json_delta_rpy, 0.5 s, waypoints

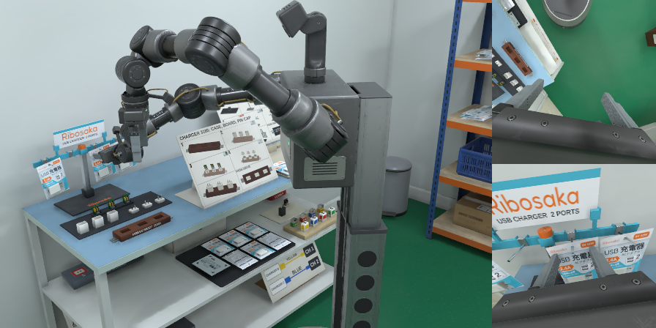R 804 -411 999, 65 -71 -26, -71 -69 11, 57. L 545 204 1232, 0 0 -100, 0 100 0, 110. Base. Camera 312 1495 1703, -3 -93 -38, -100 4 -2

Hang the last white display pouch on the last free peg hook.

{"right": {"position": {"x": 6.2, "y": -6.5, "z": 2.9}, "rotation": {"roll": 0.0, "pitch": -0.1, "yaw": -0.1}}, "left": {"position": {"x": 0.5, "y": -0.9, "z": -0.1}}}
